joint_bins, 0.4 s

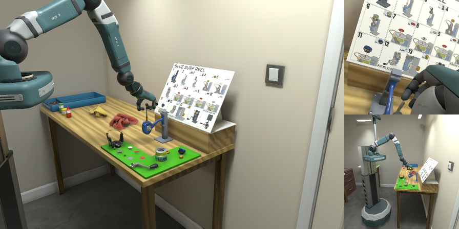R joints -32 53 108 -22 29, 533 334 990, -5 32 -95, 99 16 0, 13, tips 17 27 106, 18 67 108, 7 43 74. Torso joints 852. Base. Camera 419 -990 1391, 17 94 -30, 98 -18 0

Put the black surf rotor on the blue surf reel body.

122 107 147 132 112 36 128 128 128 128 128 128 128 128 128 128 128 128 128
